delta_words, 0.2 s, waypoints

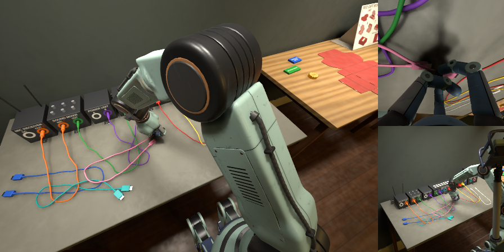R -145 569 394, 18 97 16, 72 -24 65, 14, tips 0 29 102, 8 -2 129, -8 -1 129. Base. Camera 589, 0 79 61, 100 0 0

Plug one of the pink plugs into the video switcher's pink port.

R right 2 up 44 away 3 ccw 2 open 2i483500487m518499487 B500500500
